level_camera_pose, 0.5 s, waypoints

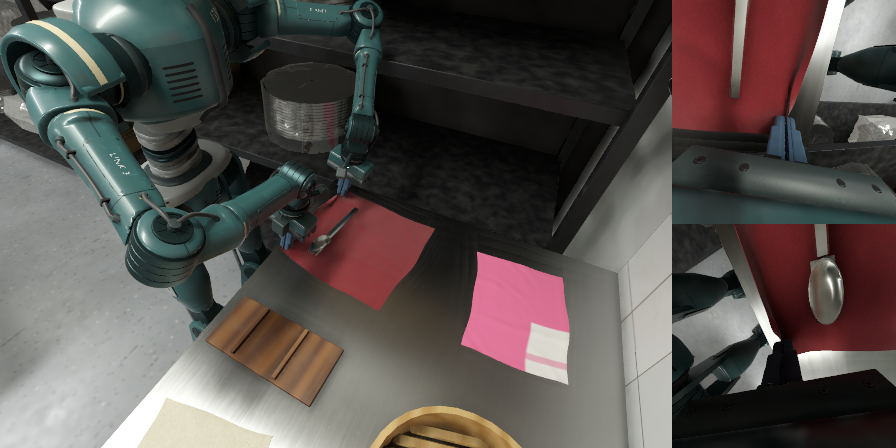R -99 638 604, -17 98 11, 80 20 -56, 2. L 36 637 807, -16 98 13, -81 -21 55, 2. Base. Camera 1522, 2 69 73, 100 -3 0
R475659401483598511580520444002 L509659452484598513419479555002 B500500500

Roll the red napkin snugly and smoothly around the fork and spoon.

R485655394473594519577533446000 L520653444472594519422466553000
